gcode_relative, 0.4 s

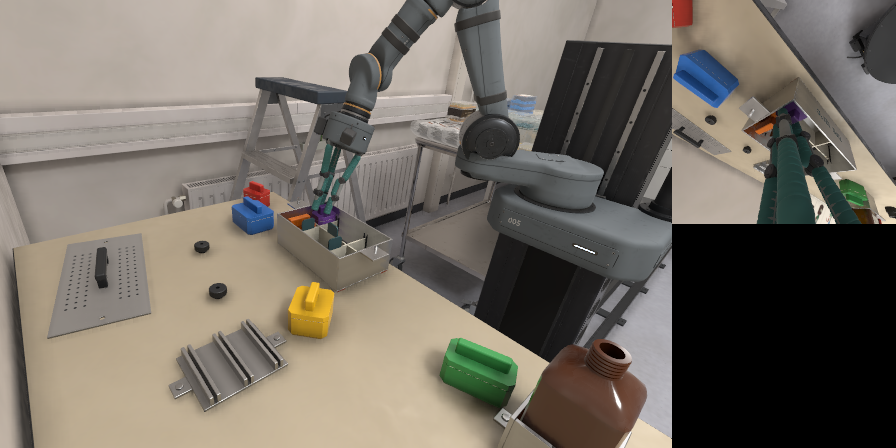R 409 -341 81, 37 -1 -93, -93 0 -37, 17. Base. Camera 876 233 409, -60 -66 -45, -76 64 7

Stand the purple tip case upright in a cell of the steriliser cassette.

G91 G1 X0.1 Y0.4 Z-10.1 A0.0 B0.0 C0.0 S13.6
